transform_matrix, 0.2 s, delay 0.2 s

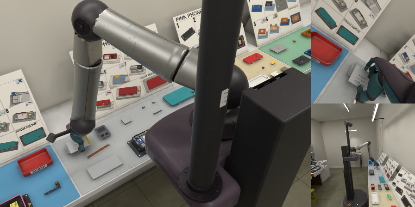R 503 263 29, 2 0 -100, 100 -4 2, 33, tips 16 14 111, 15 80 112, 7 44 69, -10 41 61, -22 40 55. Base. Camera -321 424 904, 64 -40 -66, -55 -84 -2
matrix: 0.037 0.999 0.020 0.503 0.999 -0.036 -0.003 0.263 -0.003 0.020 -1.000 0.029; gripper: 0.033; thumb: 0.016 0.014 0.111; index: 0.015 0.080 0.112; middle: 0.007 0.044 0.069; ring: -0.010 0.041 0.061; little: -0.022 0.040 0.055
base: 0.000 0.000 0.000

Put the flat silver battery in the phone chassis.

matrix: 0.014 1.000 0.020 0.460 1.000 -0.014 -0.005 0.173 -0.005 0.020 -1.000 0.050; gripper: 0.018; thumb: 0.016 0.023 0.110; index: 0.016 0.071 0.110; middle: 0.007 0.044 0.065; ring: -0.010 0.042 0.059; little: -0.021 0.041 0.053
